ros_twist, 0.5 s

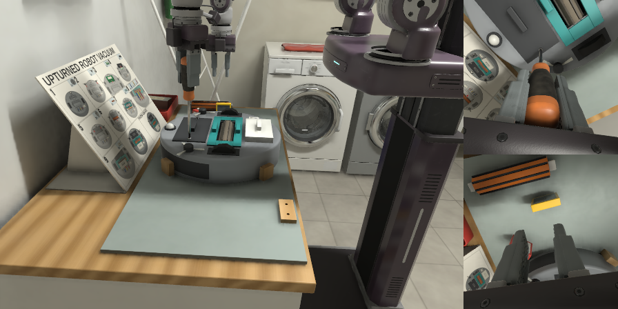R 460 -214 170, 0 0 -100, -100 1 0, 32. L 512 149 237, 1 0 -100, -68 74 0, 30. Base. Camera 386 914 436, 2 -89 -46, -100 -4 3

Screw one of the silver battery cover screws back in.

right_twist: {linear: {x: 0.000, y: 0.000, z: 0.000}, angular: {x: 0.00, y: 0.00, z: 0.00}}
right_gripper: {position: 0.032}
left_twist: {linear: {x: -0.001, y: 0.004, z: 0.000}, angular: {x: 0.00, y: 0.01, z: -2.21}}
left_gripper: {position: 0.021}
cmd_vel: {linear: {x: 0.000, y: 0.000}, angular: {z: 0.000}}
